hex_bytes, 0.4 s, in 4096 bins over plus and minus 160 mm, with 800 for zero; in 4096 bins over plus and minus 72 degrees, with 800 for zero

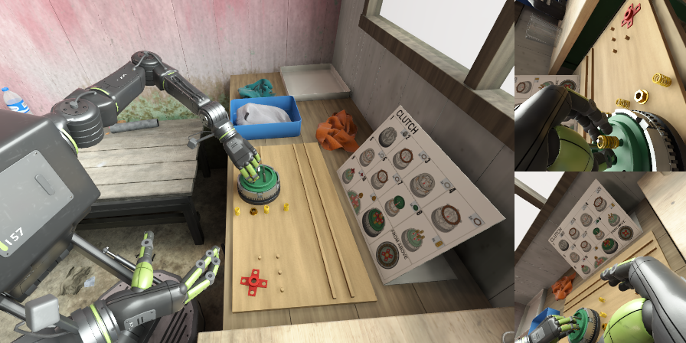R -148 400 240, 13 11 98, 96 24 -16, 96, tips 15 -12 123, 21 106 124, 4 106 125, -13 107 122, -28 104 102. L -41 579 596, 42 91 6, -39 12 91, 14, tips 14 -32 124, 24 -61 125, 6 -60 125, -10 -42 58, -21 -42 52. Base. Camera 1477, -3 69 73, 100 4 0

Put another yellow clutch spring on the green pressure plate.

8008008008008008000008008008008008008008008008008008008008008008007F87FC7E8800800800CFD8008008008008008008007E57FF80280A81E7FC815830800800800
